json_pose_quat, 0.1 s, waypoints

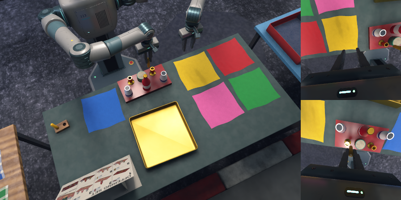R 444 208 195, -1 -1 -100, 0 -100 1, 17. L 484 460 227, 1 0 -100, 0 -100 0, 44. Base. Camera 1146 -39 1274, -38 13 -92, 41 91 -4
{"right": {"position": [0.444, 0.208, 0.195], "rotation": [0.003, 1.000, 0.002, -0.003], "gripper": 0.017}, "left": {"position": [0.484, 0.460, 0.227], "rotation": [0.000, -1.000, 0.000, -0.004], "gripper": 0.044}, "base": [0.000, 0.000, 0.000]}

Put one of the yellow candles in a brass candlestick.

{"right": {"position": [0.445, 0.230, 0.179], "rotation": [0.000, 1.000, 0.001, 0.002], "gripper": 0.013}, "left": {"rotation": [0.001, -1.000, 0.000, 0.000]}, "base": [0.000, 0.000, 0.001]}
